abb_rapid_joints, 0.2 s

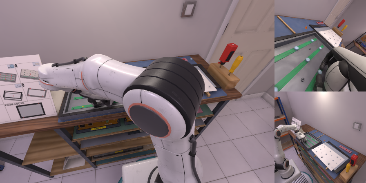R joints -46 11 103 -67 110 95, 457 225 15, 1 -3 -100, 21 -98 3, 10, tips 25 44 155, 25 87 157, 9 64 91, -14 61 81, -31 59 73. Torso joints 320. Base. Head -11 46. Camera 20 141 538, 68 -14 -72, -20 -98 0
MoveAbsJ [-46.1,10.9,102.7,-67.2,110.1,94.9], vmax, fine, tool0;
g_MoveTo 9.8;
Set_thumb [24.6,44.3,155.2];
Set_index [25.0,87.2,157.1];
Set_middle [9.1,63.6,90.6];
Set_ring [-14.0,60.8,80.8];
Set_little [-31.0,58.6,73.3];
Set_torso [320.1];
Set_base [0.0,0.0,0.0];
Set_head [-11.5,45.9];

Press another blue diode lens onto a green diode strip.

MoveAbsJ [-46.0,10.7,102.5,-67.5,110.7,94.3], vmax, fine, tool0;
g_MoveTo 12.9;
Set_thumb [24.5,42.4,156.2];
Set_index [24.8,88.2,157.6];
Set_middle [9.1,63.6,90.2];
Set_ring [-13.6,61.0,80.0];
Set_little [-30.5,58.6,73.4];
Set_base [-0.1,-0.1,0.0];
